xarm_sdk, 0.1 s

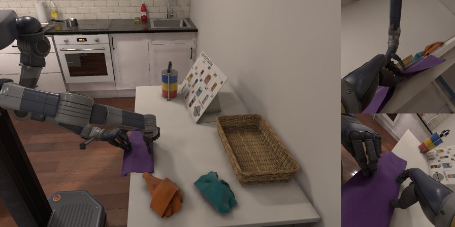R 574 -19 858, 6 1 -100, 0 100 1, 58, tips 15 10 124, 24 83 126, 6 84 125, -10 41 66, -21 39 59. L 470 -18 849, 77 -36 -53, -48 22 -85, 0, tips 14 -39 125, 22 -49 125, 7 -51 126, -10 -43 56, -22 -42 51. Base. Camera 604 -872 1604, 7 83 -55, 100 -8 0
right.set_servo_cartesian([574.1, -19.5, 857.8, 179.7, 3.3, 179.8])
right.set_gripper_position(517)
right.move_thumb(14.9, 10.1, 124.3)
right.move_index(23.9, 83.3, 125.6)
right.move_middle(6.5, 83.7, 125.2)
right.move_ring(-9.5, 40.7, 65.8)
right.move_little(-21.0, 38.9, 59.2)
left.set_servo_cartesian([469.5, -18.0, 849.5, -122.2, -0.1, -115.0])
left.set_gripper_position(0)
left.move_thumb(14.3, -38.5, 125.2)
left.move_index(22.4, -49.4, 125.4)
left.move_middle(6.8, -50.5, 125.8)
left.move_ring(-10.4, -42.7, 56.0)
left.move_little(-22.1, -42.0, 51.0)
base.move(0.0, 0.0, 0.0)

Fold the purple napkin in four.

right.set_servo_cartesian([574.2, -18.8, 856.0, 179.7, 3.4, 179.8])
right.move_thumb(14.9, 10.6, 124.3)
right.move_index(23.8, 82.8, 125.6)
right.move_middle(6.5, 83.9, 125.2)
right.move_ring(-9.5, 40.7, 65.9)
right.move_little(-21.4, 38.8, 59.2)
left.set_servo_cartesian([469.6, -17.8, 849.3, -122.2, -0.2, -115.0])
left.move_thumb(17.0, -63.2, 115.0)
left.move_index(20.0, -38.0, 120.5)
left.move_middle(5.5, -39.1, 119.6)
left.move_ring(-10.6, -43.0, 55.8)
left.move_little(-21.6, -42.1, 51.0)
base.move(-0.2, 0.0, 0.0)
